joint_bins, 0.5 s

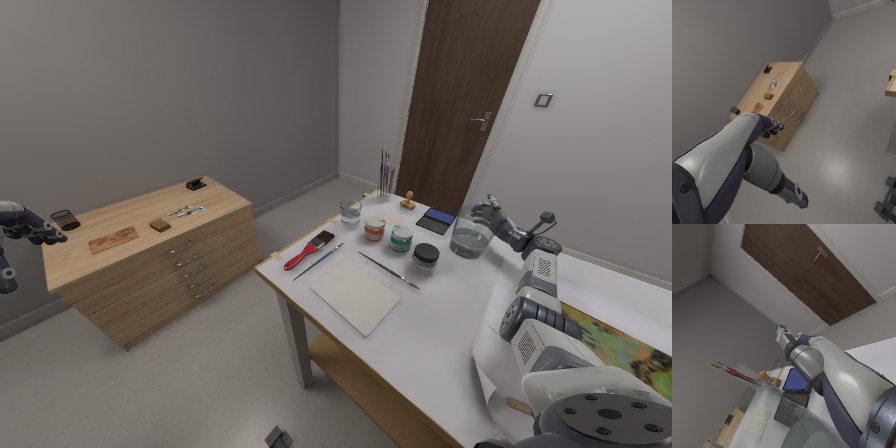R joints 35 43 46 35 90 -62 -1, 594 -705 1019, 78 62 0, 62 -78 0, 0, tips 64 95 79, 23 81 105, 5 84 111, -13 79 106, -31 68 91. L joints 80 64 -49 104 71 -92 33, 558 350 1180, 0 0 -100, -100 0 0, 96, tips 15 12 123, 21 -106 124, 4 -106 125, -13 -107 122, -28 -104 102. Torso joints 717. Base. Head -20 36. Camera 132 -30 1445, 76 -28 -58, -34 -94 0

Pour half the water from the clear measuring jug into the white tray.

128 129 126 127 130 118 127 0 127 129 128 128 128 128 128 128 128 128 128 128 128 128 128 128 128 128 128 128 128 128 255 128 128 128 128 128 128 128 128 128 128 128 128 128 128 128 128 128 128 128 128 128
